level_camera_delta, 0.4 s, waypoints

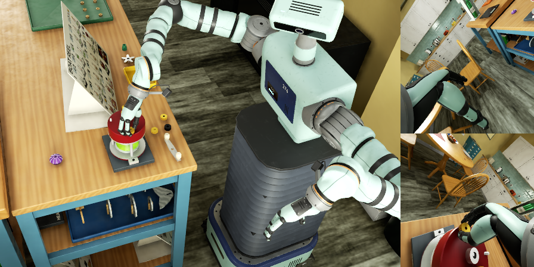R -136 1034 974, 1 100 1, -57 1 -82, 15, tips 13 28 103, 20 55 105, 5 57 105. L 279 940 584, 0 100 0, 92 0 39, 81, tips 13 10 103, 18 -89 104, 3 -90 105. Base. Camera 1188, 6 73 68, 100 -8 0

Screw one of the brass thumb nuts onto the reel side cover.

R500500498500610501485t502516494i499490497m500489497 L499500500500500500500 B500500500
